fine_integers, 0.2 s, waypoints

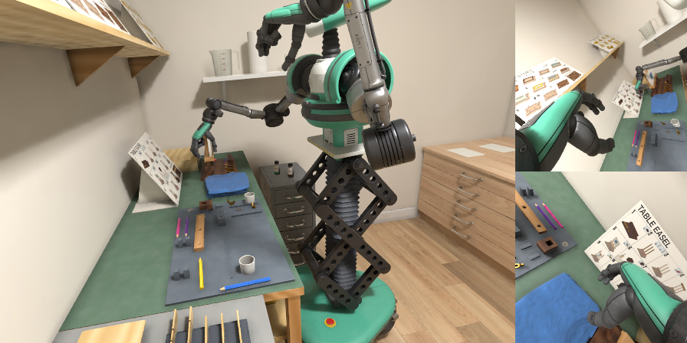R 492 -289 952, -18 -7 -98, 94 27 -19, 63, tips 15 8 124, 24 86 125, 7 86 125, -10 40 66, -21 39 59. L 300 302 1326, 30 -40 -87, -51 71 -49, 57, tips 15 -11 124, 23 -83 126, 6 -82 126, -10 -40 66, -21 -39 59. Base. Camera 488 1039 1315, -16 -93 -34, -98 19 -8
49228,-28882,95163,-18271,-24152,2525,6265,1469,820,12443,2392,8569,12508,653,8602,12519,-990,4042,6599,-2149,3914,5917,30039,30249,132582,-8892,27448,-7219,5668,1526,-1083,12447,2336,-8263,12562,604,-8240,12569,-1005,-4009,6603,-2097,-3949,5925,0,0,0

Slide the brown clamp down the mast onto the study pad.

51399,-23090,92228,-20046,-23432,2805,6275,1473,814,12443,2391,8587,12508,651,8620,12521,-995,4055,6568,-2087,3904,5818,29964,30301,132512,-8884,27396,-7291,5759,1534,-1136,12446,2430,-8311,12560,603,-8236,12571,-1009,-4009,6559,-2106,-3952,5904,13,-39,-3
